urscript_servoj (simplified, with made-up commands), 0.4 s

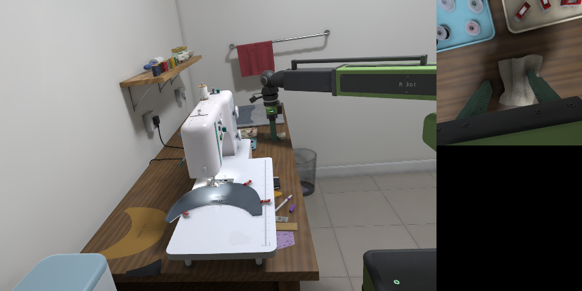R joints 38 187 0 -90 -38, 608 -435 757, 0 0 -100, 1 -100 0, 70. Torso joints 513. Camera 602 919 1253, 18 -92 -35, -98 -14 -15
servoj([0.6608, 0.187, -0.0023, -1.5713, -0.6665])
rq_move(93)
set_torso([0.513])

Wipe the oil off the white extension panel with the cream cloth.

servoj([0.6624, 0.188, -0.0018, -1.5713, -0.6680])
set_torso([0.523])
